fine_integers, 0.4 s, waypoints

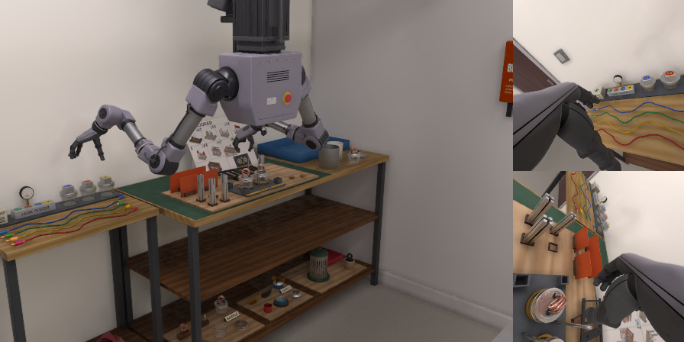R 470 -374 231, 29 -28 -92, 69 73 0, 40, tips 15 20 125, 23 74 126, 5 74 125, -11 40 66, -27 38 59. L 578 428 327, 12 -3 -99, -83 -55 -9, 96, tips 15 12 123, 26 -105 124, 5 -106 125, -16 -106 122, -40 -102 103. Base. Camera -1442 1532 897, 66 -69 -28, -72 -69 0
46989,-37350,23082,10163,25589,-2171,3977,1517,1957,12452,2296,7450,12562,500,7418,12535,-1133,4035,6584,-2708,3775,5915,57797,42781,32716,-27304,14720,-1827,9600,1503,1196,12309,2592,-10541,12444,500,-10618,12530,-1612,-10635,12168,-3972,-10202,10319,0,0,0

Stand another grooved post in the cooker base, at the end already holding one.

43849,-27110,21755,4287,27137,-854,3970,1524,2013,12453,2268,7408,12559,500,7374,12532,-1153,4027,6536,-2729,3790,5858,57804,42787,32725,-27304,14720,-1834,9600,1500,1195,12310,2592,-10540,12445,500,-10616,12531,-1612,-10634,12168,-3972,-10201,10319,0,3,0
